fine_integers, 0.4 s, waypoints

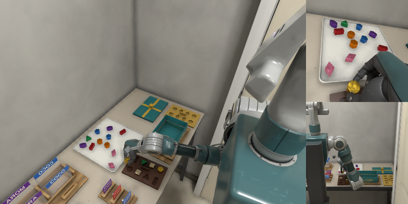R 465 -164 857, 18 24 -95, 81 -59 1, 12, tips 15 27 125, 15 62 126, 7 44 65, -10 41 58, -22 41 53. Base. Camera 170 287 1628, 29 -72 -63, -92 -40 4
46458,-16434,85713,-26509,-13527,-4199,1172,1482,2650,12474,1513,6246,12616,680,4398,6514,-1033,4143,5803,-2158,4075,5286,0,0,0

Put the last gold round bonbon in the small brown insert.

44118,-14836,84330,-25883,-14482,-4091,0,1514,3559,12268,1638,5416,12398,668,4392,6583,-1059,4172,5774,-2109,4068,5281,-8,12,2
